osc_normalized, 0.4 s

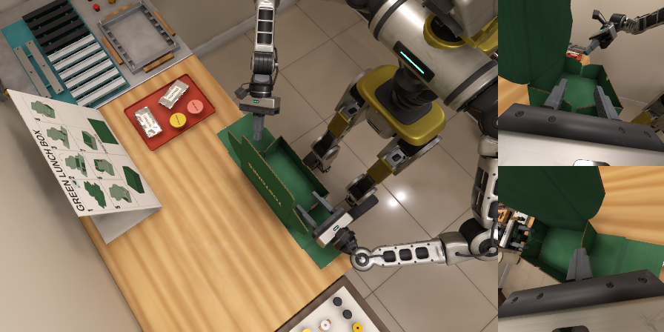R 430 -161 104, 49 58 -66, 50 -80 -33, 0. L 428 84 78, 8 -99 -7, -100 -8 0, 51. Base. Camera 719 194 1038, -21 -29 -93, -81 58 0

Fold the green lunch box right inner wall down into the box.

[-0.171, -0.407, -0.071, 0.288, 0.256, -0.130, 1.00, 0.000, 0.000, 0.000, 0.000, 0.000, 0.000, 0.06, 0.000, 0.000, 0.000]
